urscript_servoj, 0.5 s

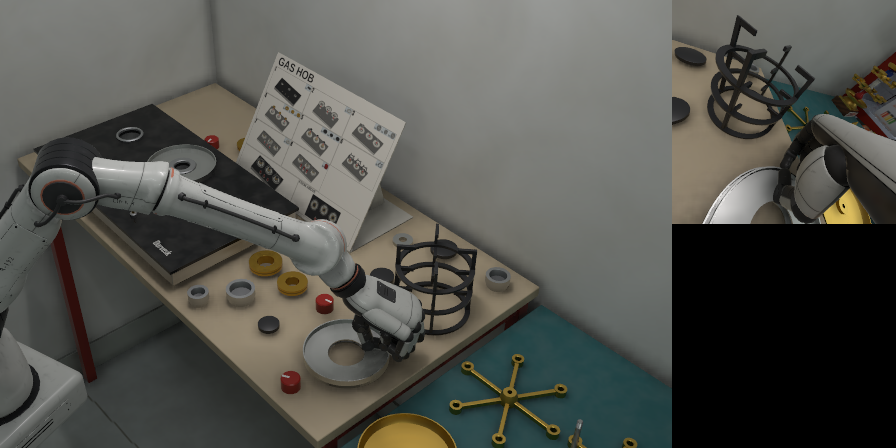R joints 55 32 87 -20 31 10, 481 -593 11, -1 3 -100, 44 -90 -3, 0, tips 24 57 153, 27 74 156, 9 61 93, -14 58 83, -31 59 75. Torso joints 367. Base. Camera -559 -1076 1187, 69 39 -61, 50 -87 0
servoj([0.9548, 0.5513, 1.5167, -0.3450, 0.5426, 0.1829])
rq_move(255)
set_thumb([0.024, 0.057, 0.153])
set_index([0.027, 0.074, 0.156])
set_middle([0.009, 0.061, 0.093])
set_ring([-0.014, 0.058, 0.083])
set_little([-0.031, 0.059, 0.075])
set_torso([0.367])
set_base([0.000, 0.000, 0.0000])

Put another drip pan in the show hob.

servoj([0.9318, 0.4615, 1.5638, -0.3306, 0.5866, 0.1368])
rq_move(254)
set_thumb([0.028, 0.076, 0.143])
set_index([0.031, 0.055, 0.143])
set_middle([0.009, 0.064, 0.089])
set_ring([-0.014, 0.061, 0.080])
set_little([-0.030, 0.059, 0.073])
